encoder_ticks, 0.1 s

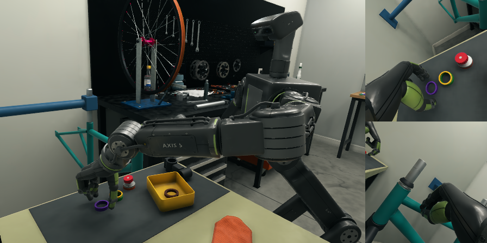R joints 13 31 -28 117 -164 29 -160, 526 -92 18, 62 36 -70, 61 33 72, 0, tips 14 41 124, 21 51 126, 4 50 125, -12 51 122, -28 53 109. L joints 100 59 -111 81 110 -43 -21, 574 330 27, 1 0 -100, -82 57 -1, 53, tips 15 -13 124, 24 -81 126, 7 -81 125, -9 -40 66, -21 -39 59. Torso joints 349. Base. Camera 414 896 414, -6 -96 -28, -100 4 6
2202,2405,1734,3380,185,2381,223,0,14,41,124,21,51,126,4,50,125,-12,51,122,-28,53,109,3187,2723,784,2972,3298,1563,1808,53,15,-13,124,24,-81,126,7,-81,125,-9,-40,66,-21,-39,59,349,0,0,2048

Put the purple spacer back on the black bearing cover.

2202,2405,1734,3380,185,2381,223,0,15,44,123,21,48,125,4,49,125,-12,51,122,-28,54,109,3188,2721,783,2973,3296,1564,1812,53,15,-13,125,24,-81,126,6,-81,125,-10,-40,66,-21,-39,59,349,0,0,2048
